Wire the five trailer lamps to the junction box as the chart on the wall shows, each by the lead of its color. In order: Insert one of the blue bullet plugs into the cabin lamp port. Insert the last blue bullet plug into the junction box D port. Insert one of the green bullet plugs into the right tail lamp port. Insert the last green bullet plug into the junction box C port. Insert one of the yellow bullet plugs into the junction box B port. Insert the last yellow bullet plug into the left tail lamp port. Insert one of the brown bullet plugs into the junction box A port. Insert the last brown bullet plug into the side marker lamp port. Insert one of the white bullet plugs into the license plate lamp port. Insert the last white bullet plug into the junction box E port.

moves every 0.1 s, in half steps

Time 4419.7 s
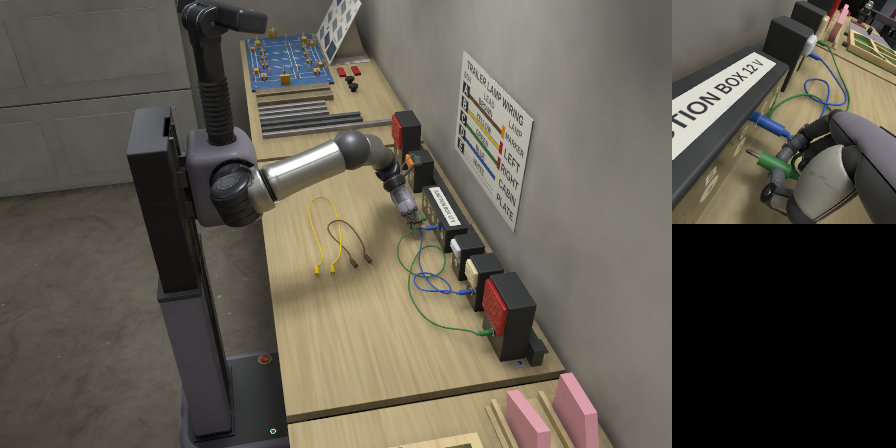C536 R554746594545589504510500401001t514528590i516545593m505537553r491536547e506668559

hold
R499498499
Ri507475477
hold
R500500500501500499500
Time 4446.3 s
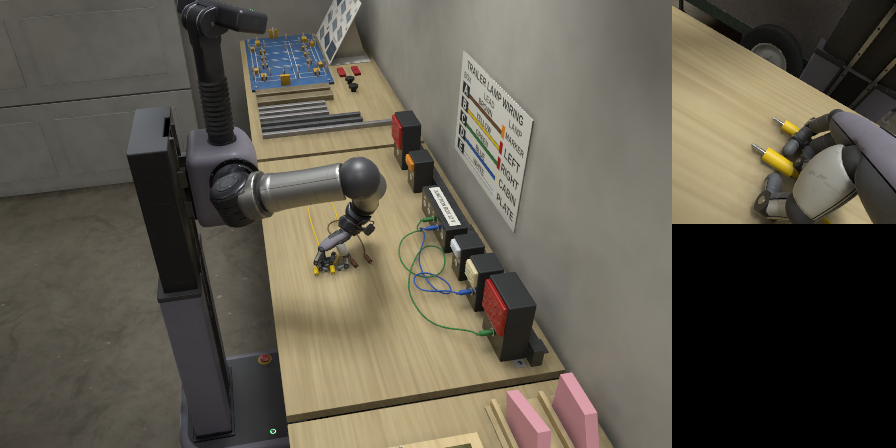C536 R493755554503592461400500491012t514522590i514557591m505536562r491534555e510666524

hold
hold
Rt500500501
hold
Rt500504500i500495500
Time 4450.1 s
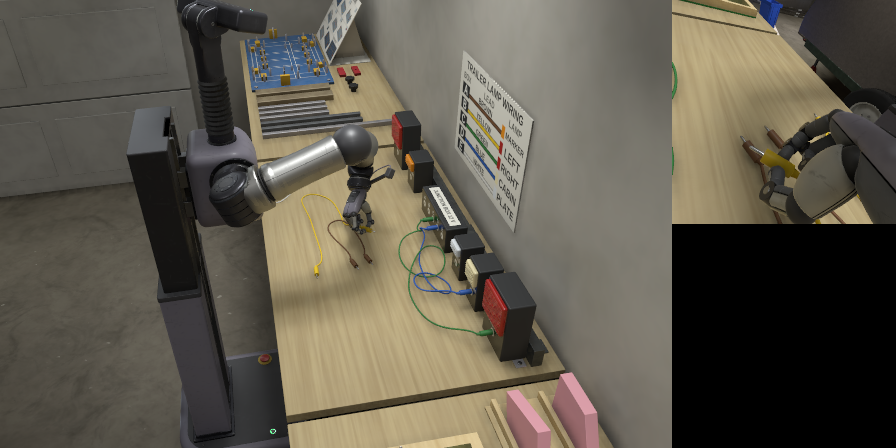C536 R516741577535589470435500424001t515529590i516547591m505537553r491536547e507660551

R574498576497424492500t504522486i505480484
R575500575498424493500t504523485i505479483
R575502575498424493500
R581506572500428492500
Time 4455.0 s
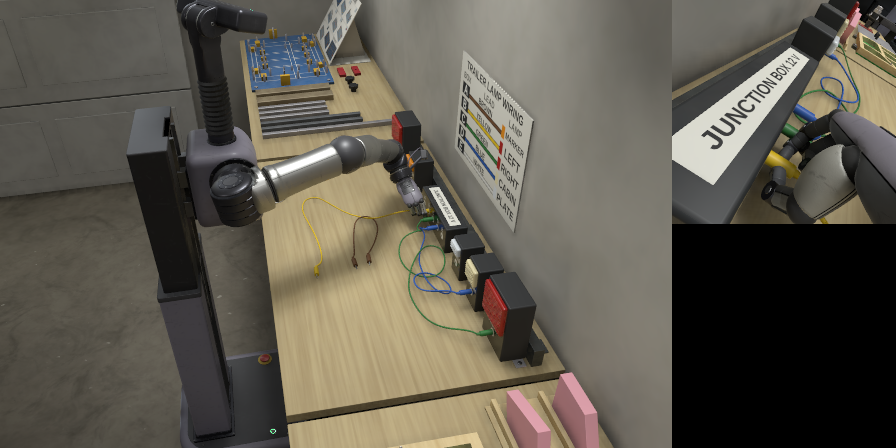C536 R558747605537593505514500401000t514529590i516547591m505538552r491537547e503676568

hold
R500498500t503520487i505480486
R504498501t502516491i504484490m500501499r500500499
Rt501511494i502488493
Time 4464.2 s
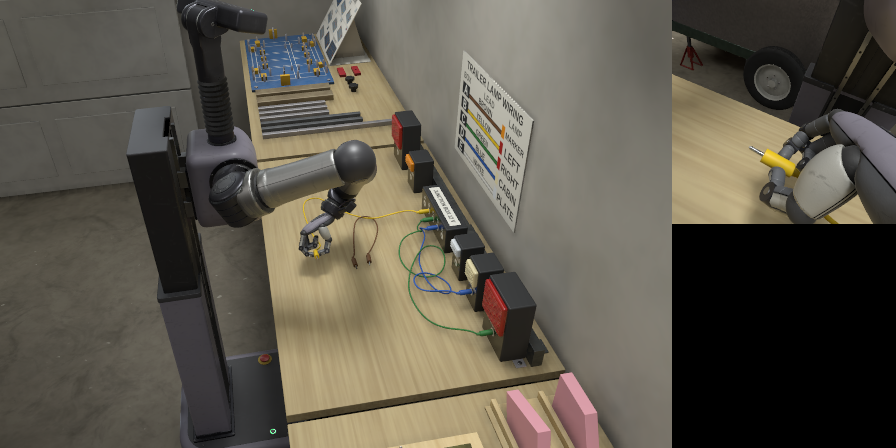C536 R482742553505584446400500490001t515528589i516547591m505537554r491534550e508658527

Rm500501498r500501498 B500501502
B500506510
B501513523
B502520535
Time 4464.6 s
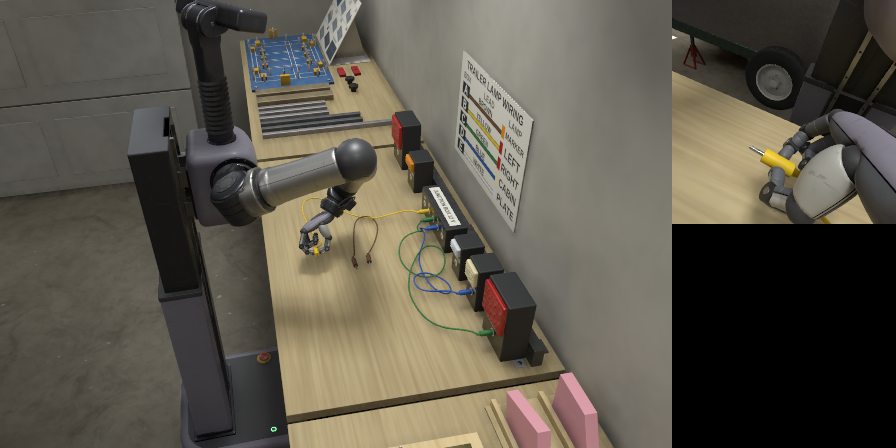C536 R483742555506584446401500488002t515528589i516547591m505538553r491535548e509658533

Rr500501499 B502526546
B501532556
B501536565
B501539571
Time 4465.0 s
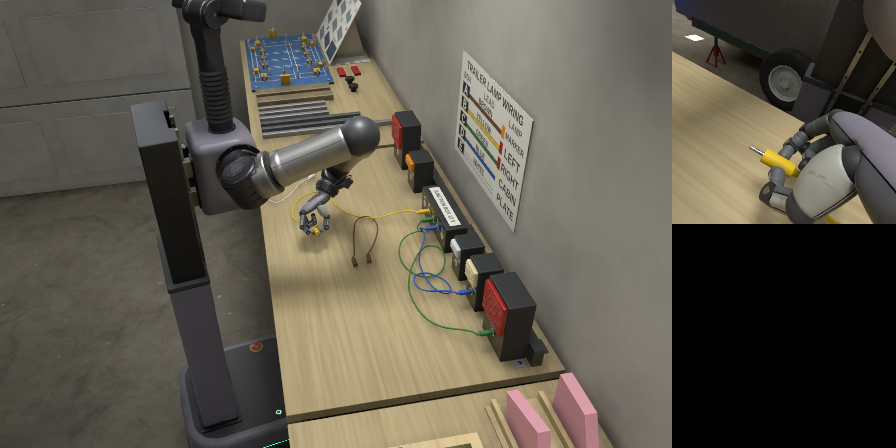C536 R482742581516584448404500471002t515528589i516547591m505538552r491536547e511658561

B501541575
B501543577
B501543577
B501542574
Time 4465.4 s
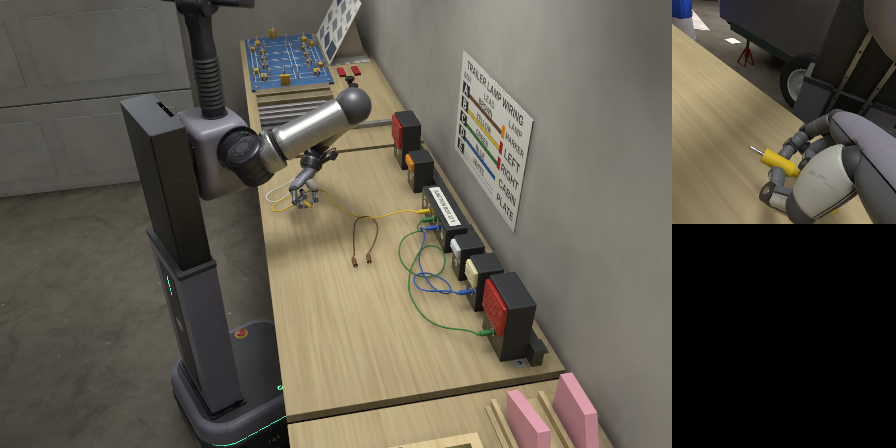C536 R474742613527584453413500450002t515528589i516547591m505538552r491536547e507658600

B501539569
B501535563
B501530555
B501524545
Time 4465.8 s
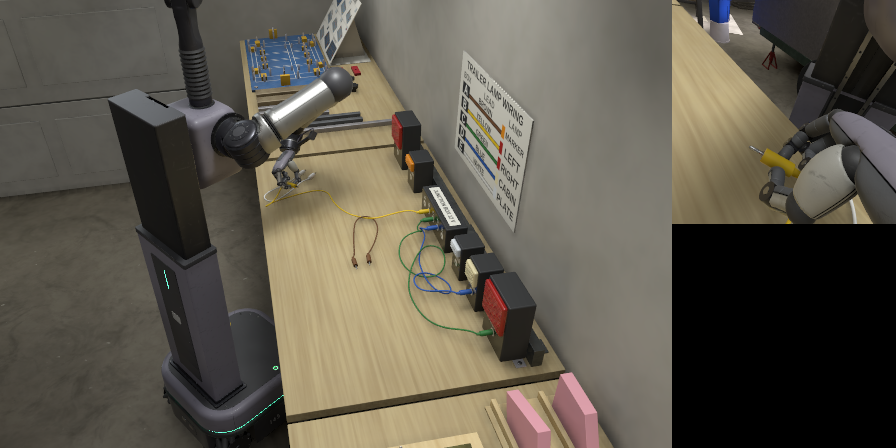C536 R461742638536584459424500434002t515528589i516547591m505538552r491536547e497658632

B501518533
B501511520
B500505508
hold
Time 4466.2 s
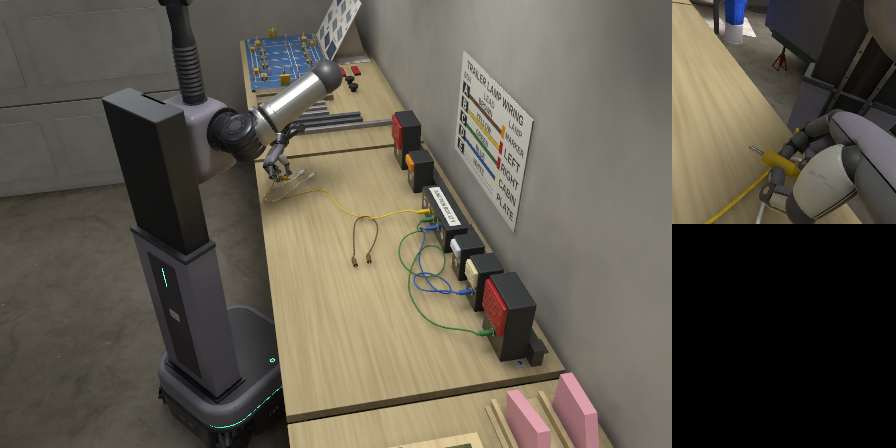C536 R455742646539584461429500429002t515528589i516547591m505538552r491536547e492658642

hold
hold
hold
hold
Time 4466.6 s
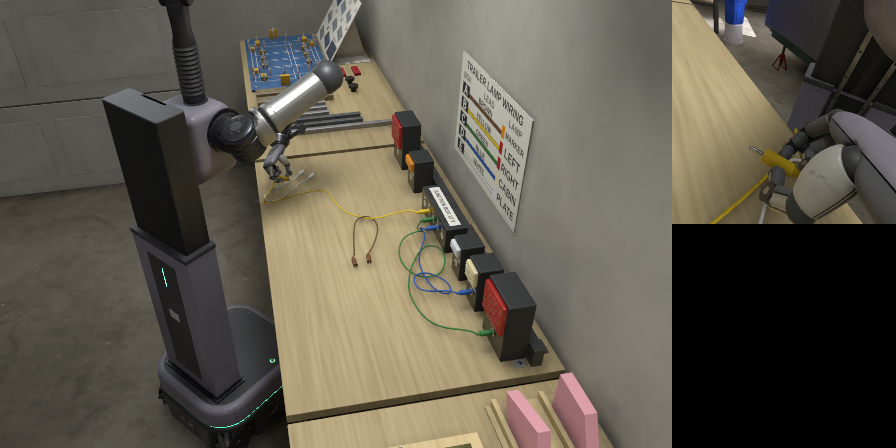C536 R456742646538584461429500430002t515528589i516547591m505538552r491536547e492658642

R507498507500496500500
R519496515500490500500
R543494530500480500500
R564494543500472500500
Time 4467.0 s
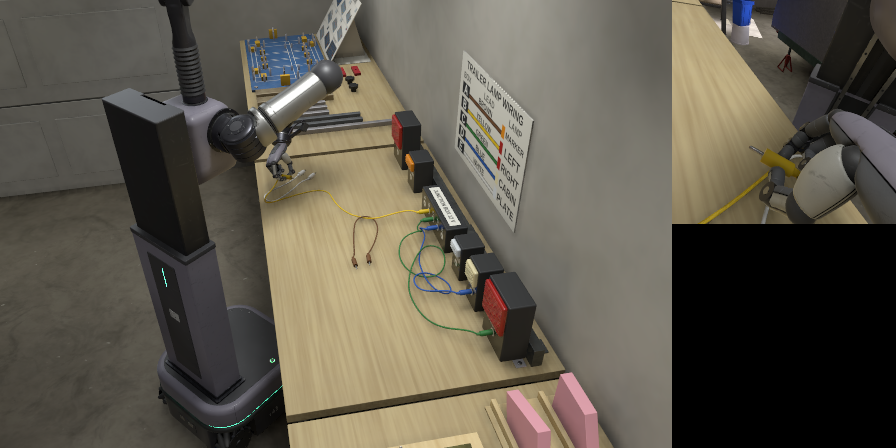C536 R459741648540584463433500426002t515528589i516547591m505538552r491536547e491657642

R586496555500466500500
R600496560500460500500t502512494i502489494
R606496563501458499500t503514493i503487492
R607494564501456499500t503516491i503485490
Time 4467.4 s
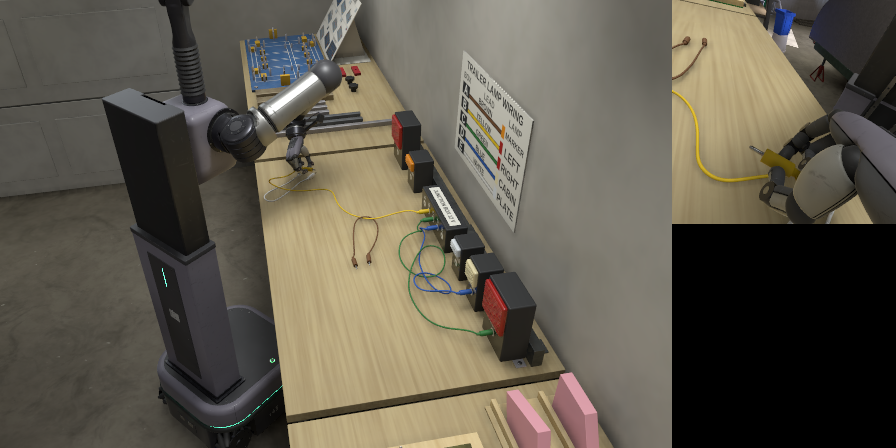C536 R474741657546584472448499414002t515528589i515547591m505538552r491536547e491658644

R607496564500456500500t503519489i504483488
R607496564500456500500t503521487i505481486
R607498567500456500500t503522485i505479484
R607498567501456499500
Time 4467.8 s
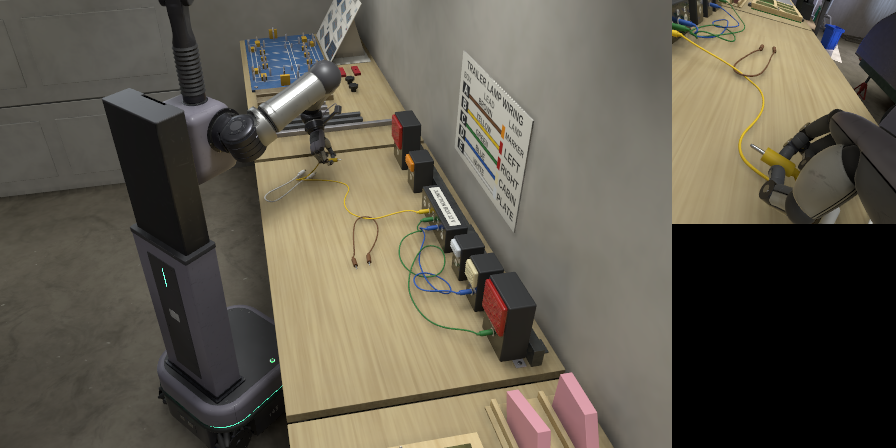C536 R496740671551585486475500403001t515529589i516547591m505538552r491536547e490659645

R609498566501456499500
R607500564501456499500
R604506559500460500500
R601512553500466500500
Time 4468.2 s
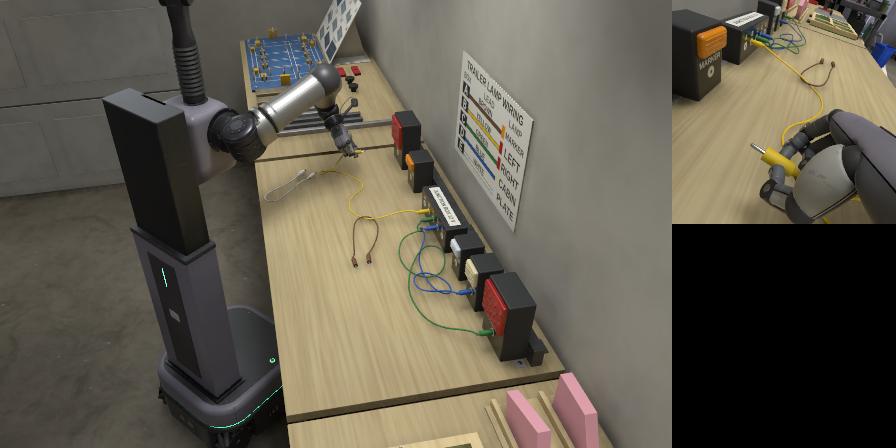C536 R515741682553585500500500400000t515530589i515547591m505538552r491536547e490662647

R596522542500474500500
R585530532501484499500
R564530520501490499500
R543522511
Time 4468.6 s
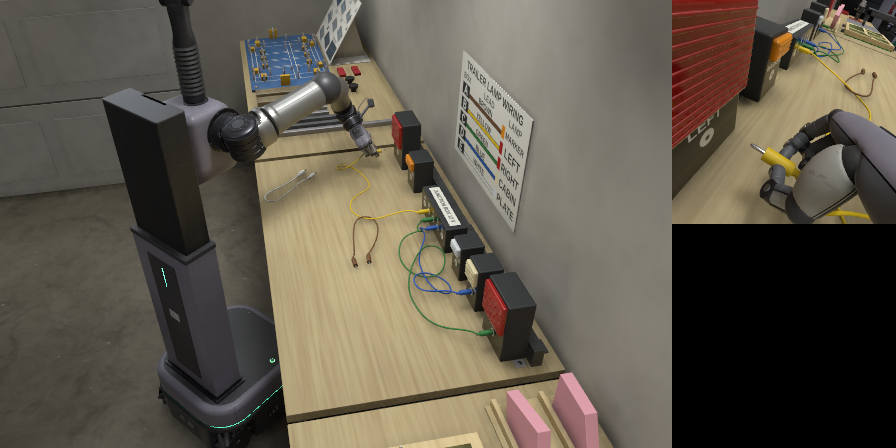C536 R531745689553585506512499401000t515530589i515547591m505538552r491536547e490669650

R521512504
Rt502518489i504482487
Rt502514492i503485490m500500499r500501499
Rt501509495i502489494
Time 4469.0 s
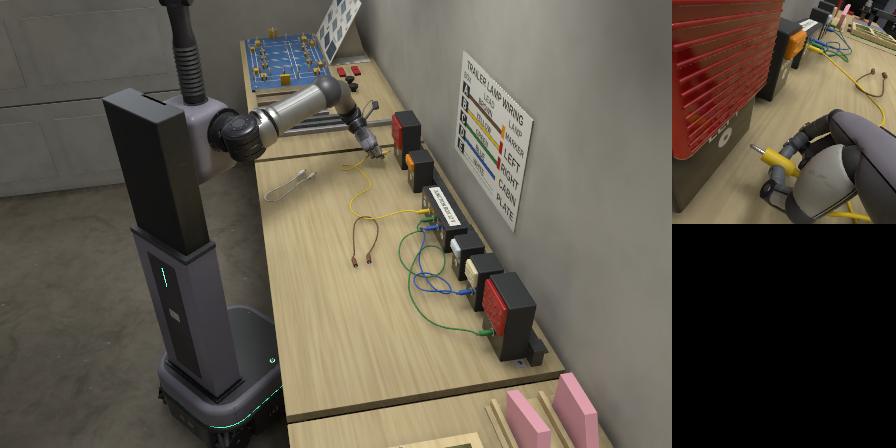C536 R534747690553585507513500401001t515529589i516547591m505538552r491536547e490672650

hold
hold
R500498500501500504500
R504498501500500508500
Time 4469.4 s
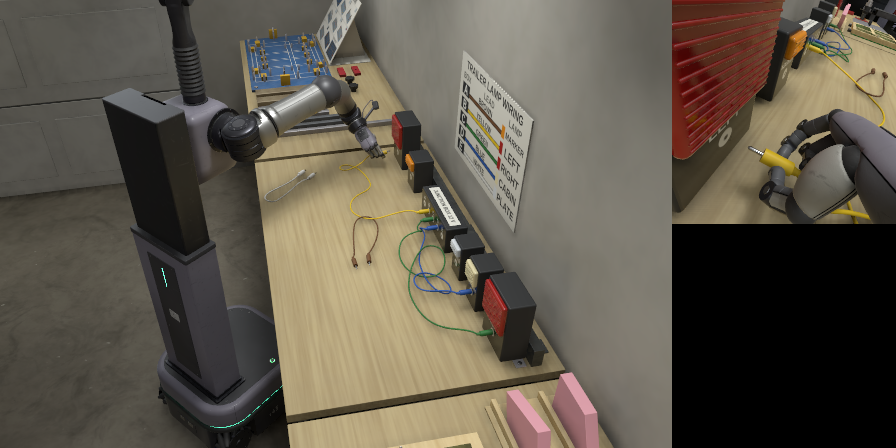C536 R534747690552585507513500401002t515528589i517547592m505538552r491537546e490672650

R511498503497500517500
R517498503498500523500
R518496504499502521500
R517498503499500516500
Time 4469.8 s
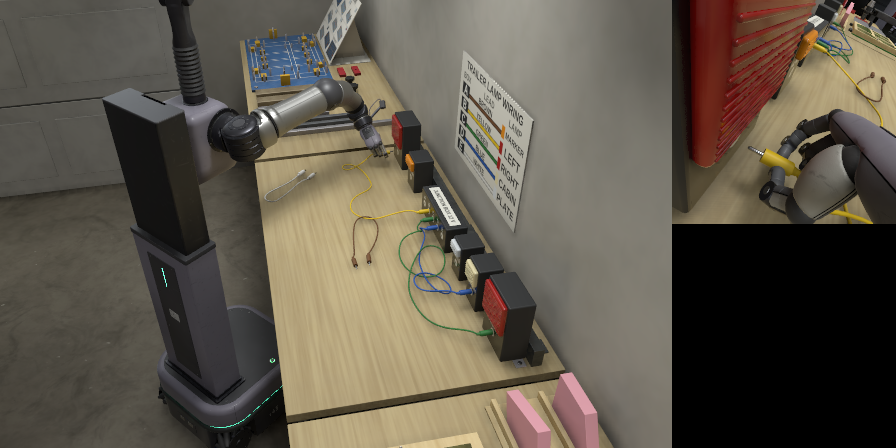C536 R536747690544590506513500401002t515528589i517547592m505538552r491537546e491674650

R514498503
R513498504
R511498503
R509498503500500500500
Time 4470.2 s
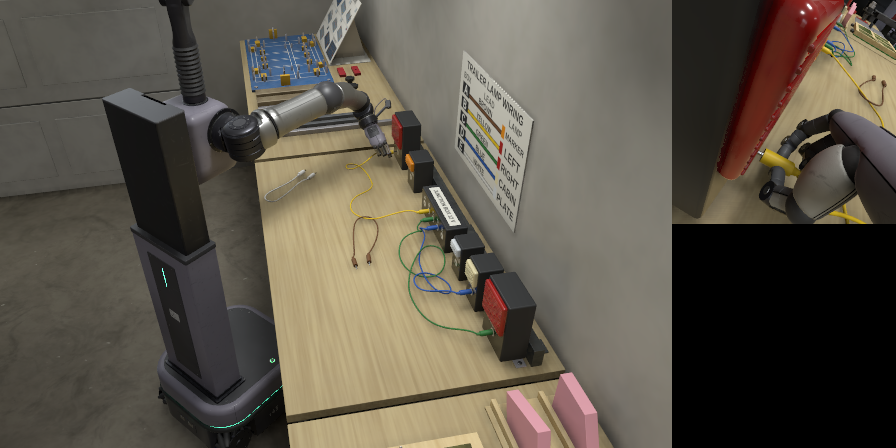C536 R539747691539592505513500401002t515528589i517547592m505538552r491537546e491676651

R507496501
R507496501t503512494i501487491m500500501r500499501
Rt504515493i502485489
Rt505517491i503483487
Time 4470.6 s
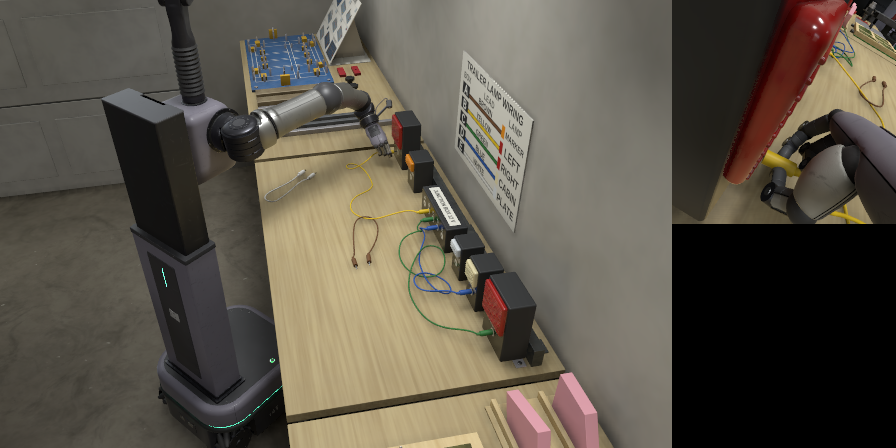C536 R539747691539592505513500401001t514529589i516547591m505538552r491536547e491677651

Rt505519489i504482486
Rt506521487i505480485
Rt506522486i505480484
hold
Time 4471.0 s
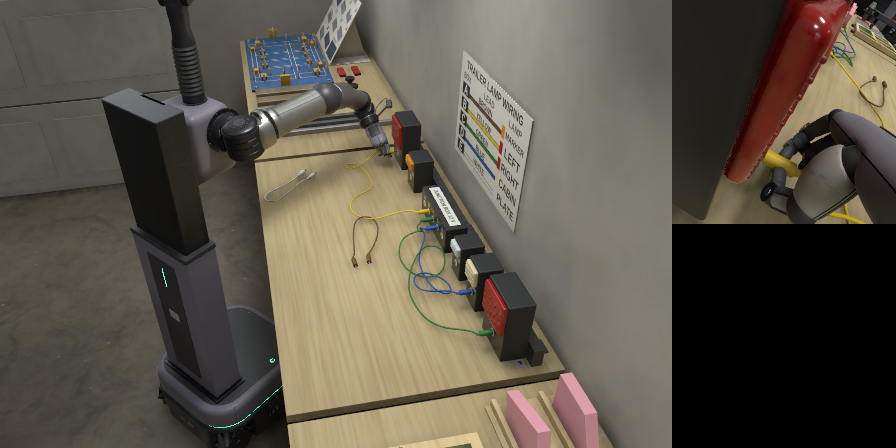C536 R539747691539592505513500401001t514529589i516547591m505538552r491536547e490677651

R497498497
R490498496
R486498495
R483498497t503521488i504481486
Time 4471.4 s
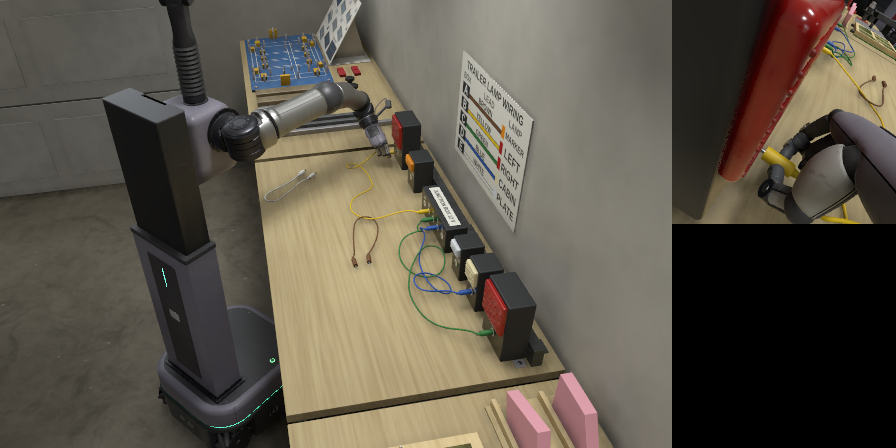C536 R538747691539592505513500401001t517529589i516547591m505538552r491536547e491676650

Rt502516492i504484490m500500499r500501499
Rt501512495i503488493
Rt500509496i502490494
hold
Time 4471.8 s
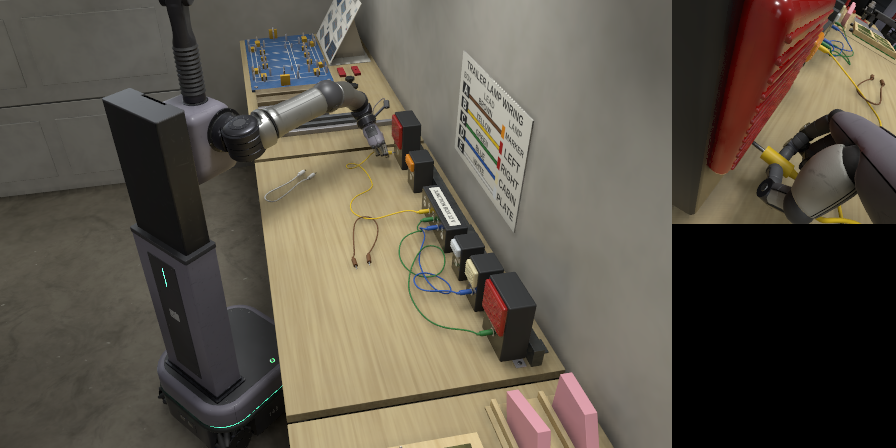C536 R537747691539592505513500401002t518528590i515547591m505538552r491537546e491675650

Rm500500501
hold
hold
R497498497499498501500
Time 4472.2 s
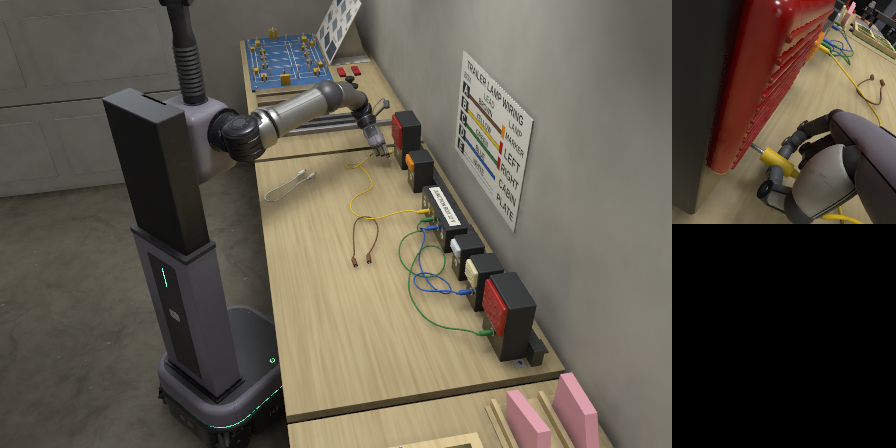C536 R537747691539592505513500401002t517528590i517547592m505538552r491537546e491675650

R499500496500494503500
R501500496500490503500
R503500497500490503500
R504500499499492501500
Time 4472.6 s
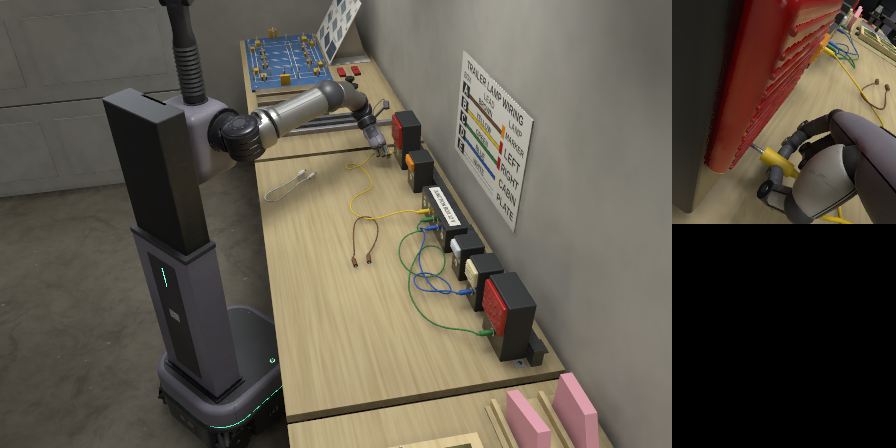C536 R537748690537593507517500402002t517528590i517547592m505538553r491537546e492674649

R508498500
R508498500500498500500
R507498501
R506498500
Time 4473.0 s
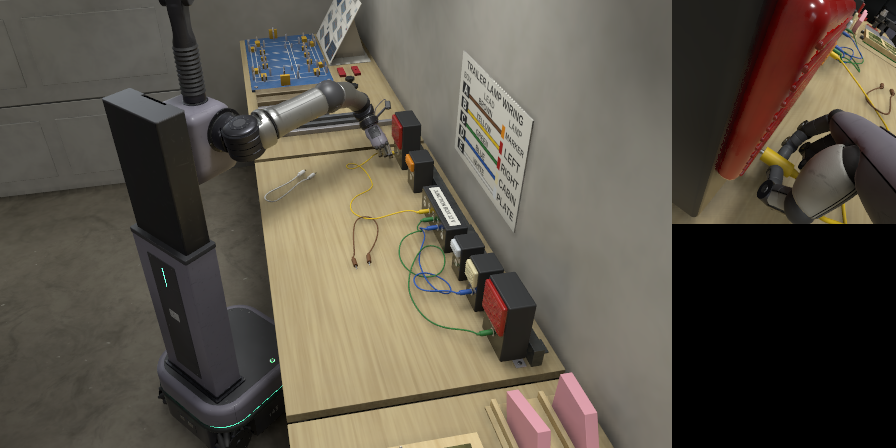C536 R539748690536593507519500402002t517528590i517547592m505538553r491537546e492675649

R504498501
hold
hold
Rt501513494i501487491r500499501
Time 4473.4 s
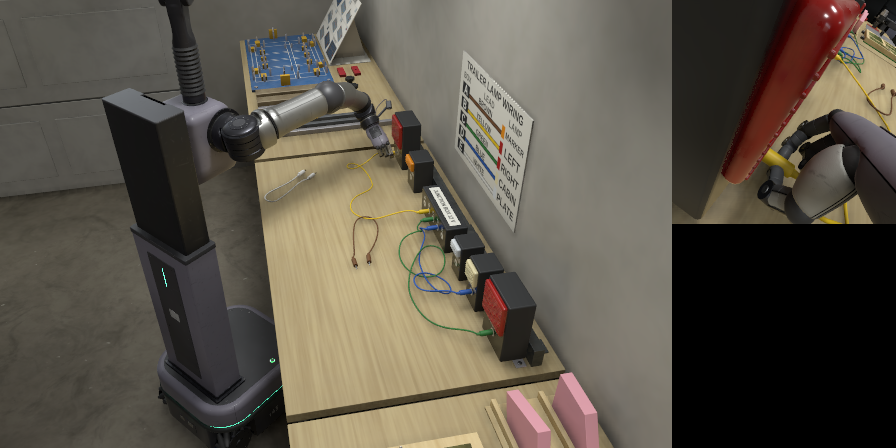C536 R540748690536593507519500402002t516528590i517547592m505538553r491537546e492675649

Rt501515492i502485489
Rt502518490i503483487
R500498500t503521488i504481485
R504498501t502517491i503484489r500501500
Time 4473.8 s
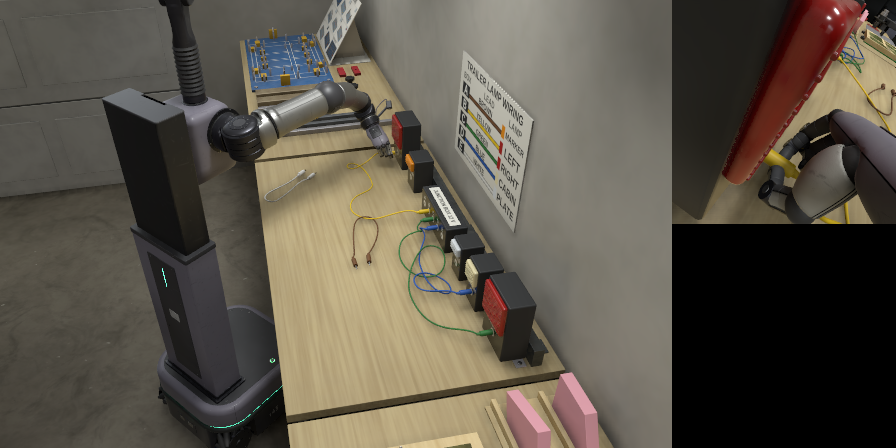C536 R540748690536593507519500402001t516529589i516547591m505538553r491536547e492675649

R510498501t502512494i503488492m500500499r500501499
R514498503
R518498504t502515492i503486490
R517498505t503517491i504484489
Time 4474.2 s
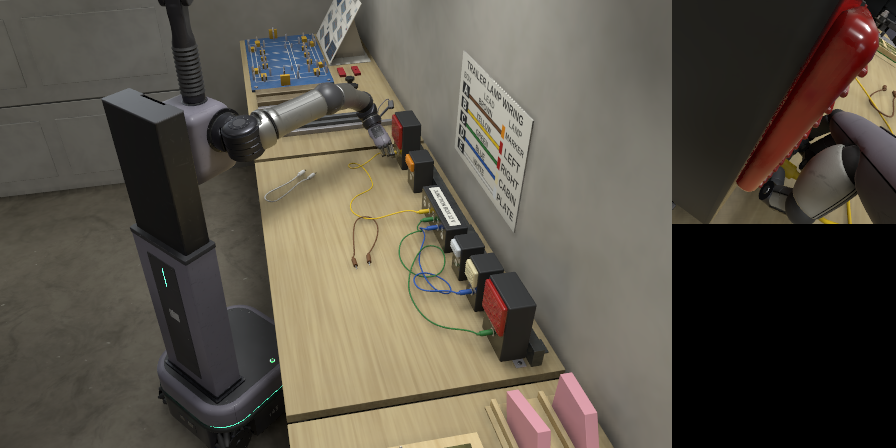C536 R542748691536593507519500402001t515529589i516547591m505538552r491537546e491677650

R520498505t503519489i504482486m500500501r500500501
R520500505t504521487i505480484
R518500504t504522486i505479483
Rt504521487
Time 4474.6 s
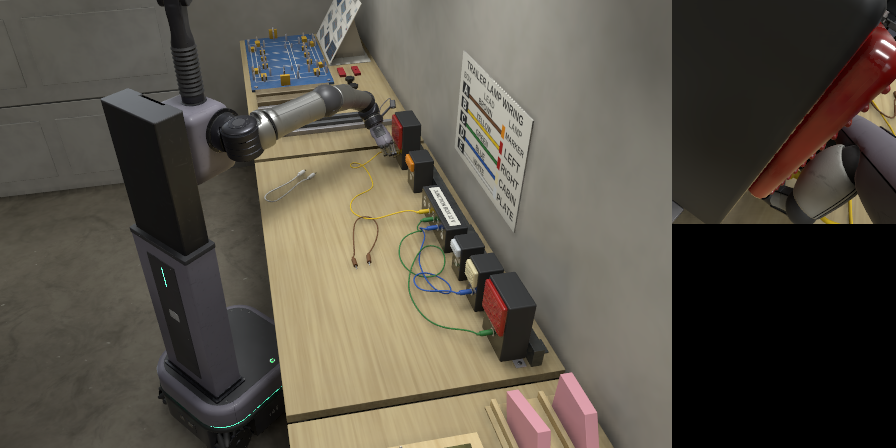C536 R543748691536593507519500402001t515529589i516547591m505538553r491537547e491679651

hold
R507500501
R500500497
R493500496
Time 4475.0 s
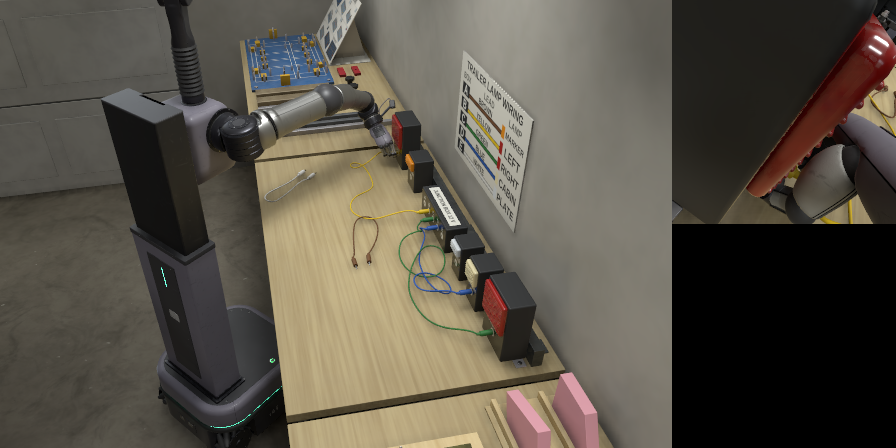C536 R543748691537593507519500402001t515529589i516547591m505538553r491537547e491678651

R491500495
R491500495t502522486
R493498496
R499498499
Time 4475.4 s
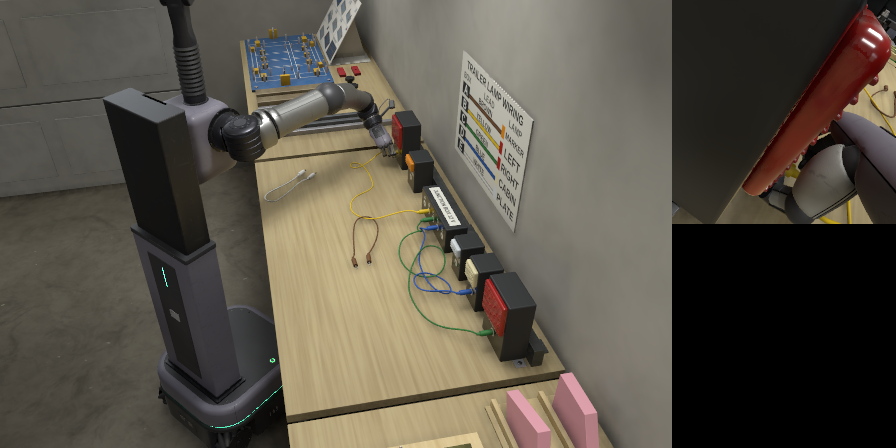C536 R542748691536593507519500402001t516529589i516547591m505538553r491537547e492677650

R501498499
R501498499
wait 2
Rt502517490i504483488
Rt500506497i501493497
Rt500499500i500501500
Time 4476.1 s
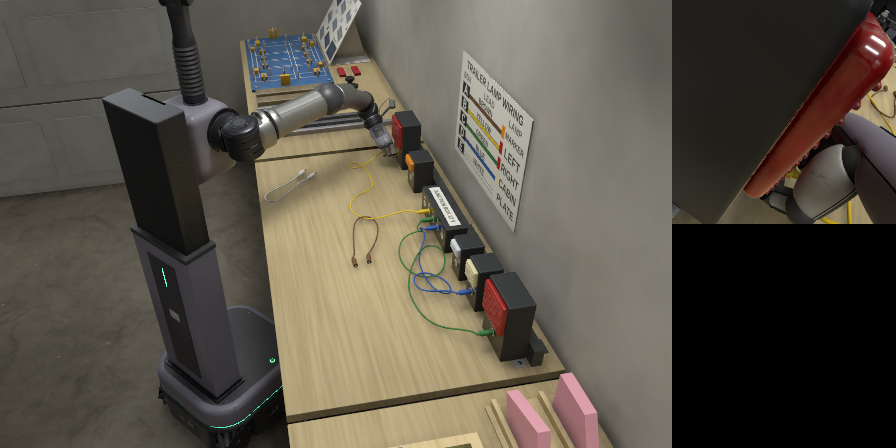C536 R543748691536593507519500402002t515528589i515547592m505538553r491537547e491677650

Rt500498500i500502500
R500500500t500498500i500503500
Rt500496500i500503500
Rt500493502i499508500m500499504r500498503
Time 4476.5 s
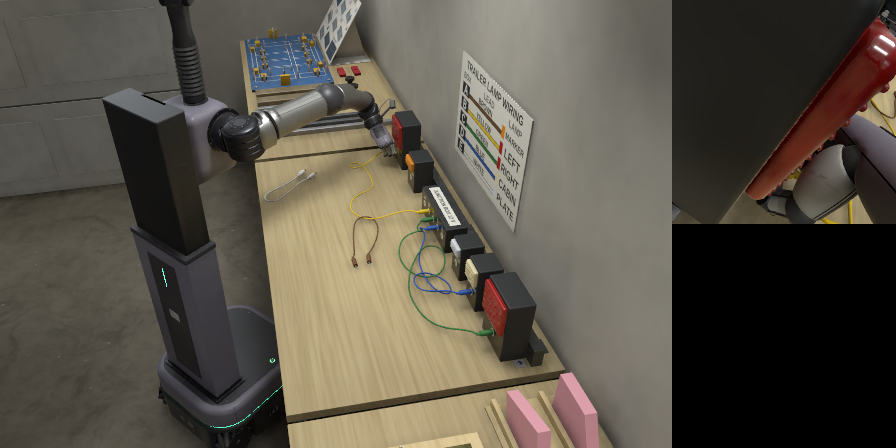C536 R543748691536593507519500402008t515524589i515551592m505538553r491537547e491677650

Rt499494501i499506500m500498506r500499504
Rt499499501m500498506r500499504
Rm500500505r500499505
R496496499t500502500m500501504
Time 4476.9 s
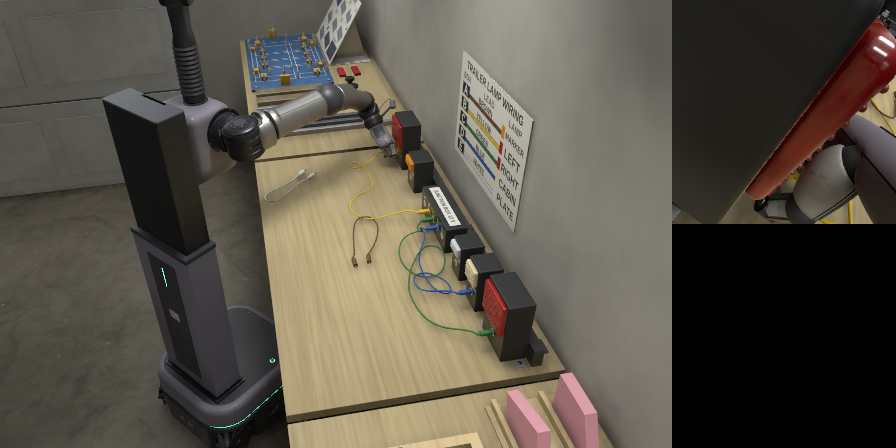C536 R543748691536593507519500402012t514522591i514556592m505536559r491535553e491677650

R490490499501500496500m500501504r500499503
R482478496501500490500r500499502
R464460482504504482500
R451450461504512476500
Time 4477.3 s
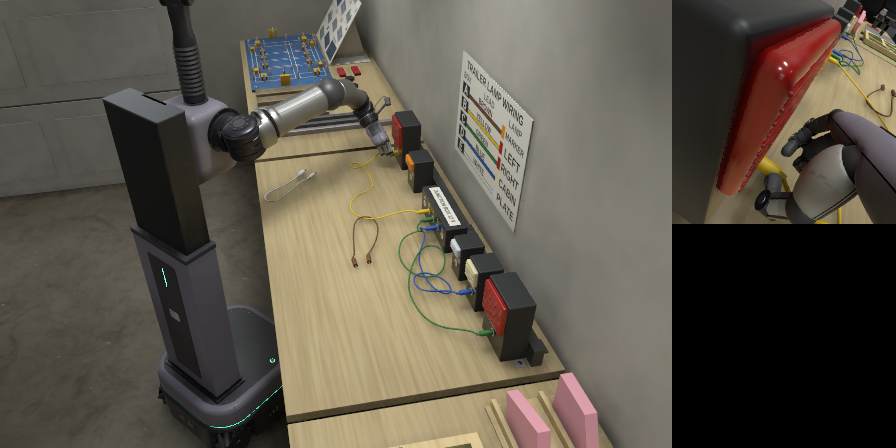C536 R539743689543590508518500402012t514522591i514556592m505537563r491534555e492672648

R451458427502526480500
R460476400500540489500
R468492380500548494500
R472498373499552499500
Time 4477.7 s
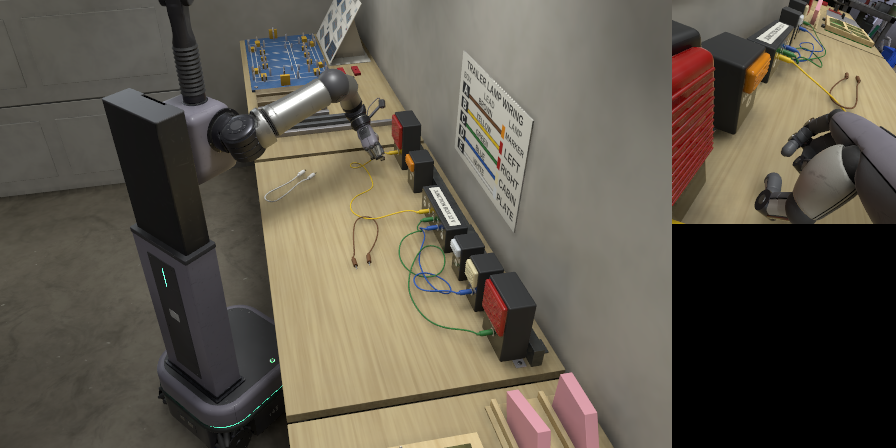C536 R533739672551586498496501400012t514522591i514556592m505537563r491534555e496663639

R472500370499552499500
R472500370499552499500
R472500373499552499500
R472500373499552499500
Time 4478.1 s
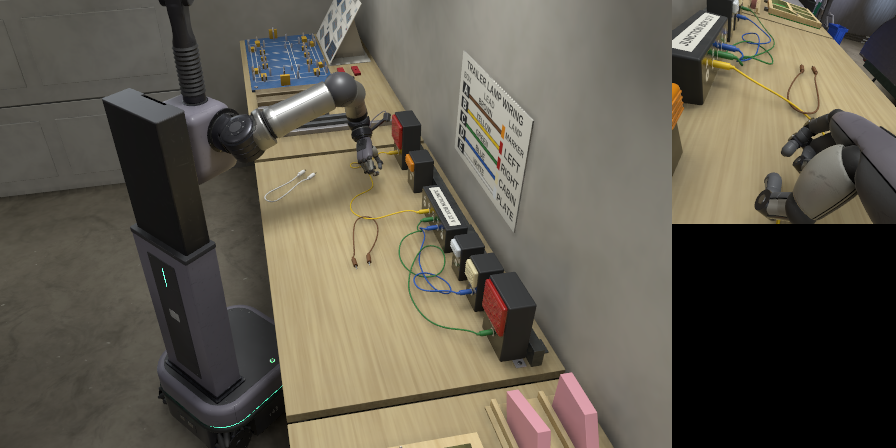C536 R529740651549586484469501405012t514522591i514556592m505537563r491534555e501659625

R474500372497552500500
R474500372497552500500
R475500373499552499500
R474502375499552499500
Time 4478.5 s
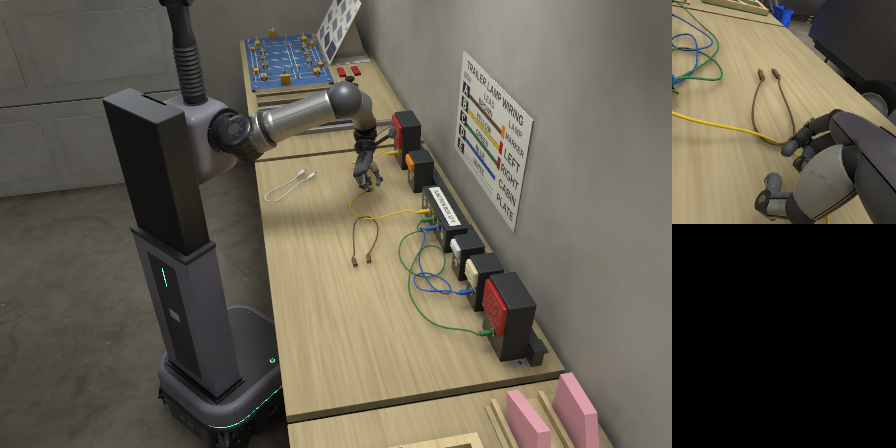C536 R524740625541585468437500422012t514522591i514556592m505537563r491534555e503658607

R474500375499552499500
R474500375497552500500e487514387
R474500375497552500500e477504397
R474502375497550500500e469484420
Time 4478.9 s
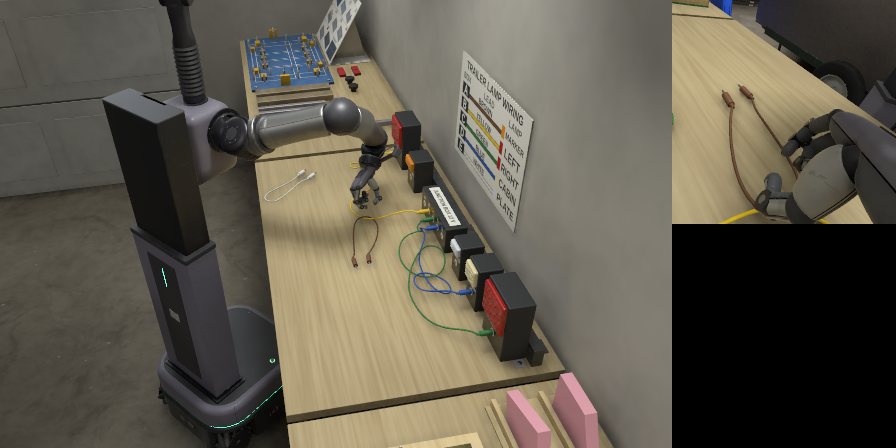C536 R519740602529585456416500445012t514522591i514556592m505537563r491534555e501660587

R472502376497550500500e465460450
R474504377497550500500e466444478
R477508383496548499500e473446499
R483518397496542499500e486464512
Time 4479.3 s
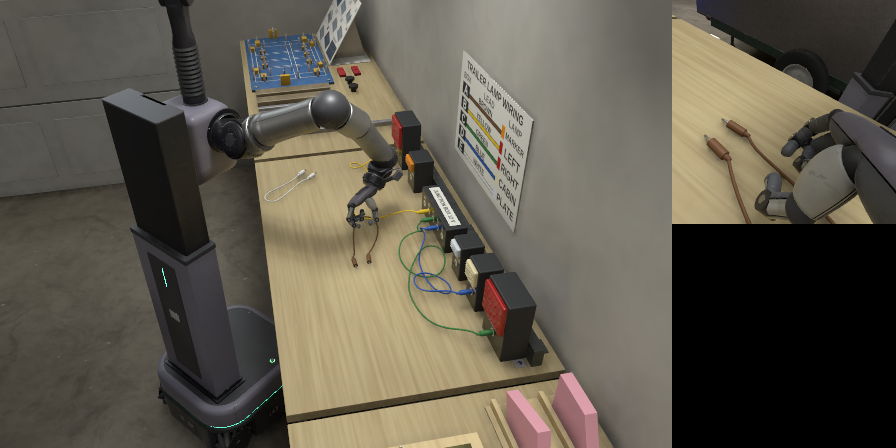C536 R514742581514584448404499472012t514522591i514556592m505537563r491534555e495652580

R487524430499528499500e499486516
R494526461499516499500e507502515
R497518486
hold
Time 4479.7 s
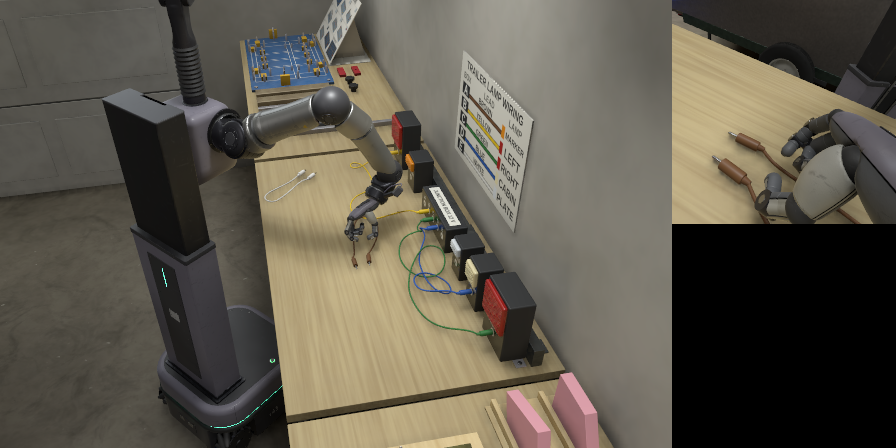C536 R513746573509584446402500482012t514522591i514556592m505537563r491534555e495651583

R499502501
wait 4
R500498503
hold
hold
hold
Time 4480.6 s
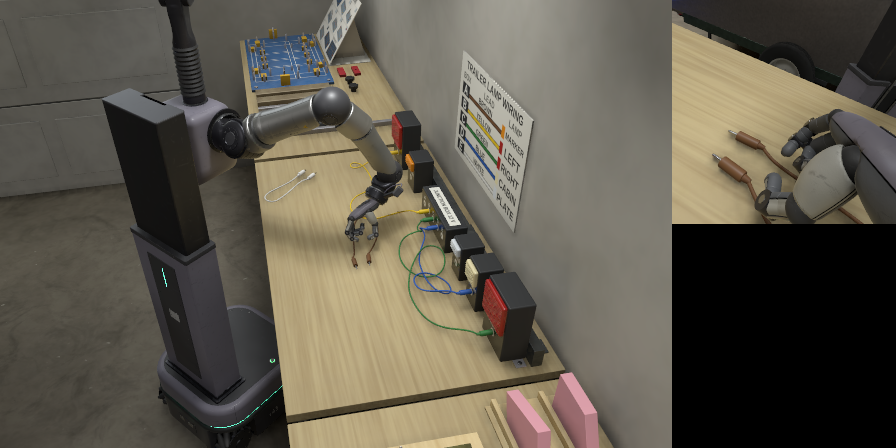C536 R514746574509584446402500482012t514522591i514556592m505537563r491534555e496651583

R501500496500504500500
R507502487500510500500e506504506
R516508471500518500500e510512507
R522518460500524500500e511524500
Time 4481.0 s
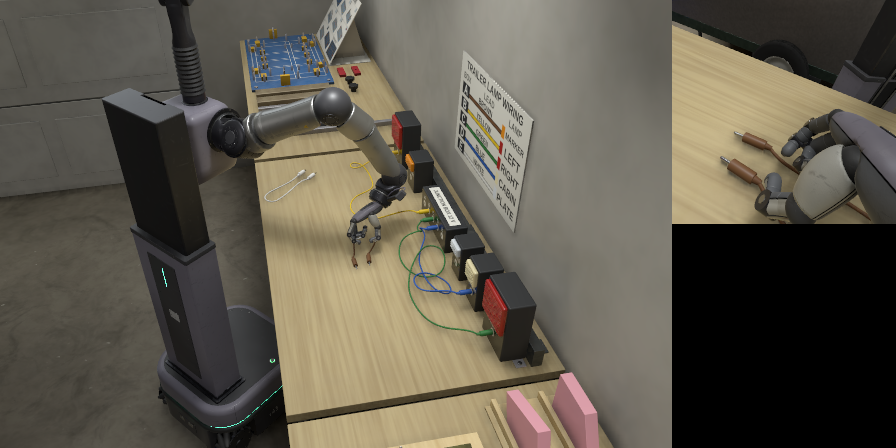C536 R515747571505584446401500489012t514522591i514556592m505537563r491534555e496652583

R516532460500520500500
R508540466
R501538479
R500528489
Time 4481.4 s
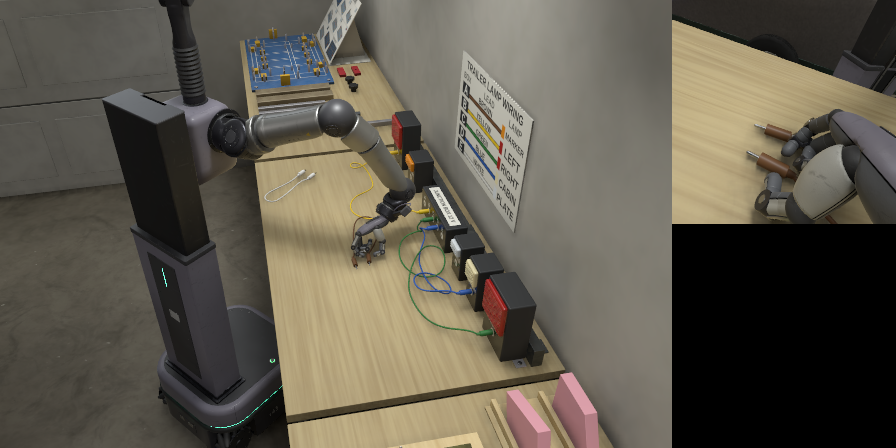C536 R517754565501584446400499496012t514522591i514556592m505537563r491534555e499658582

R499516496
hold
hold
hold
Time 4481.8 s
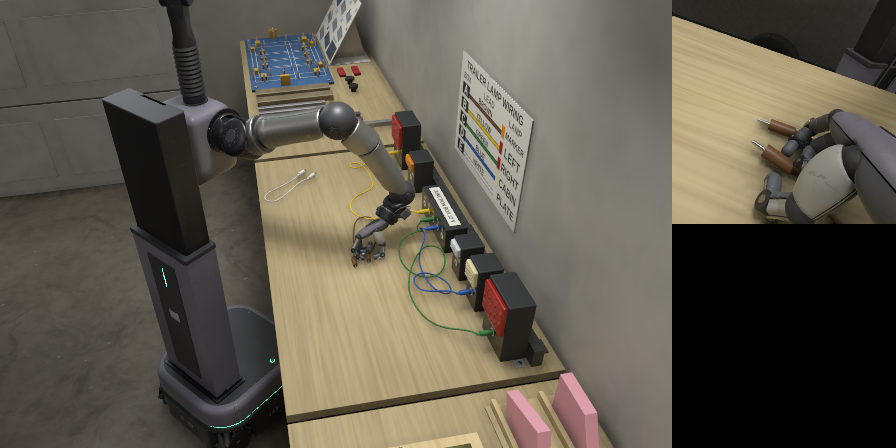C536 R517755565502584446400500496012t514522590i514556592m505537563r491534555e499660581

hold
R499498499t500501500i500498500
R497500497t500505500i500495500
hold
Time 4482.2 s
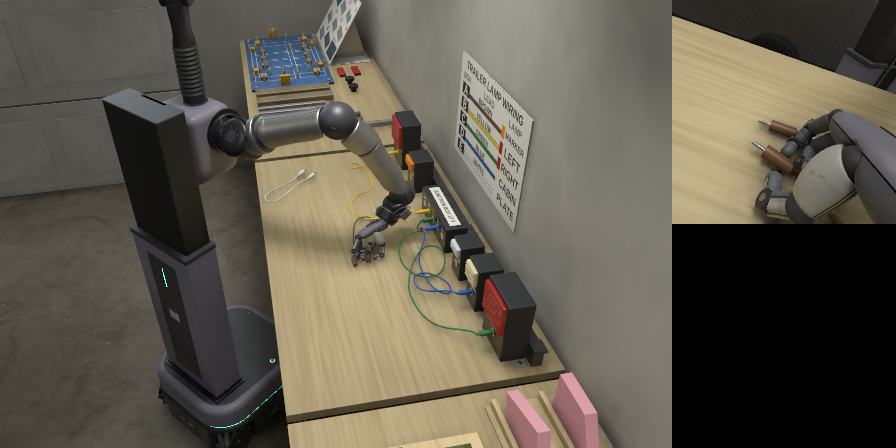C536 R517755564502584446400500496008t515525591i515553592m506537562r491534555e499660581

R497498500i501495500
R499494501i501495500
R500486503t500501500i501495500
R500468503t500497500i500499500
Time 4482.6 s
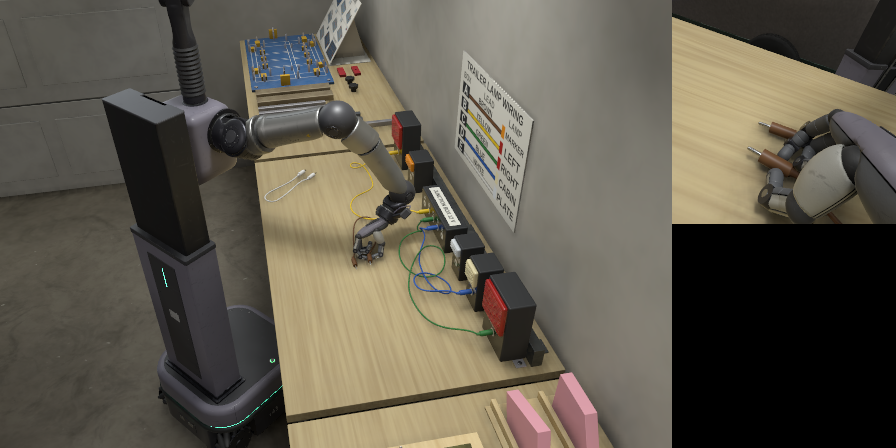C536 R517755564502584446400500496004t514527591i515549592m506537563r491534555e499659581

R502450507500496500500t501508496i501492495m500500498r500500499
R506440523500480500500t502518489i503484488m500500497r500500497
R513440541500460500500t503524485i505480484
R521454559500440500500t503522486m500500497
